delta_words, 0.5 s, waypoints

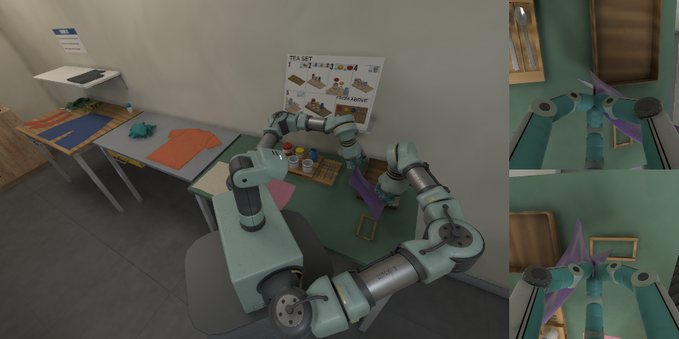R 415 704 561, 13 99 11, -88 17 -45, 0, tips 0 -10 143, 5 4 142, -5 3 141. L 354 703 768, 33 94 11, 94 -32 -7, 0, tips 0 8 143, 6 -4 142, -4 -1 140. Base. Camera 892, -8 66 75, 99 13 0

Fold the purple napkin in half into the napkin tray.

R right 24 away 19 tipaway 5 cw 16 open 24t500523485i474484476m526484477 L right 68 away 27 tipaway 5 cw 5 tipright 7 open 26t500477484i473517475m524513479 B500500500
